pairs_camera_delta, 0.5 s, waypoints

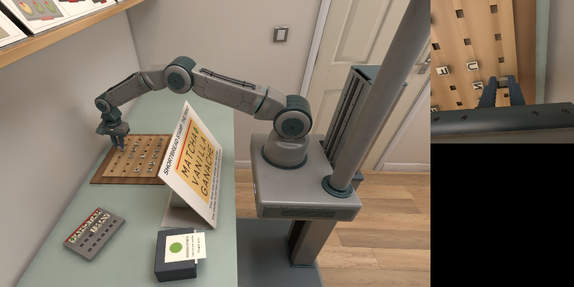R -438 7 1014, -7 75 65, -99 -11 2, 19. Base. Camera 710, -3 -77 -64

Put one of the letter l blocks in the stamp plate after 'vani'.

position x=+11 y=+110 z=-152 rotation rx=-0.2 ry=+7.5 rz=+4.3 grip=-9 | base forward=+0 left=+0 turn_left=+0.0
